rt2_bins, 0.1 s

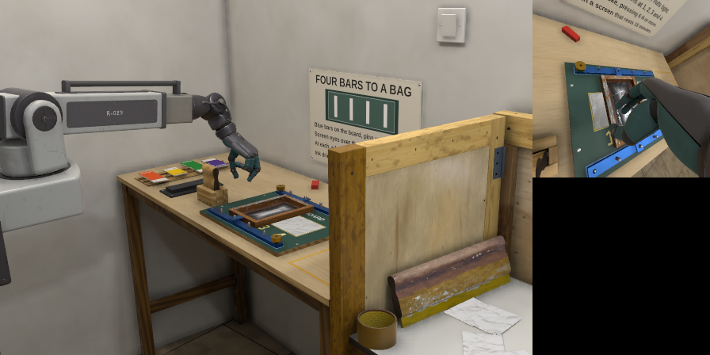R 660 73 117, -10 12 -99, 70 -69 -15, 28, tips 15 26 122, 24 69 123, 6 69 123, -8 31 78, -19 32 70. Base. Camera -259 -1422 645, 53 79 -29, 82 -57 -4

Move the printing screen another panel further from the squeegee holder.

0 132 107 122 128 129 104 179 128 128 128 128 128 128 128 128 128 128 128 128 128 128 128 128 128 128
